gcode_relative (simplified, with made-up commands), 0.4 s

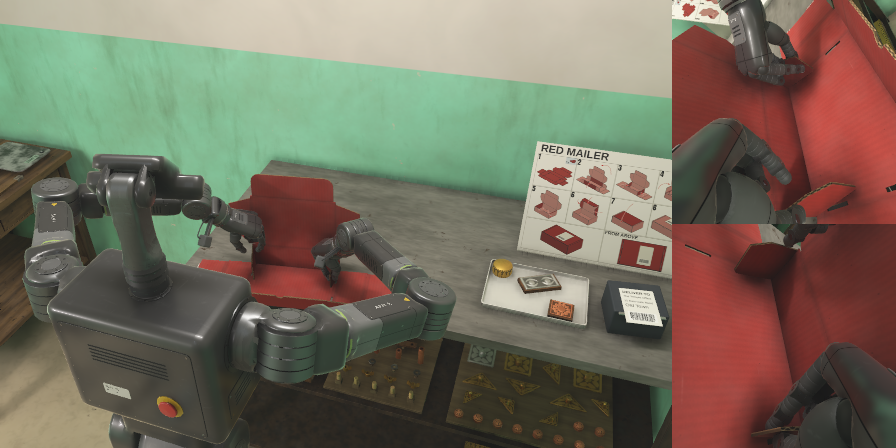R 538 -95 870, 9 -3 -100, 45 89 1, 0, tips 6 30 122, 19 36 120, 7 45 63, -10 43 56, -22 42 50. L 508 104 935, 27 12 -96, -39 92 0, 11, tips 15 -28 124, 15 -65 126, 6 -44 75, -10 -40 66, -21 -39 59. Base. Camera -594 -537 1944, 75 28 -60, 33 -94 -3

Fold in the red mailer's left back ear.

T2 G91 G1 X0.3 Y0.2 Z-33.1 A0.0 B0.0 C0.0 S12.4
